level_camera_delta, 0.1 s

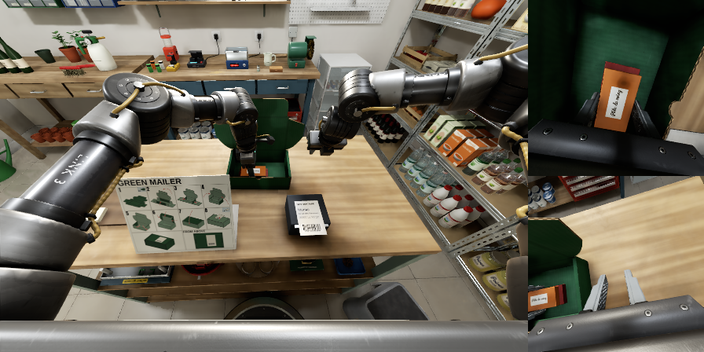R 195 424 496, 1 87 50, 100 -1 0, 30. L -45 521 487, 10 99 0, -1 0 -100, 54. Base. Head 0 49. Camera 1419, 0 75 66, 100 0 0

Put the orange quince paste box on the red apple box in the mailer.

R500500500 L500501501500500500513 E500500
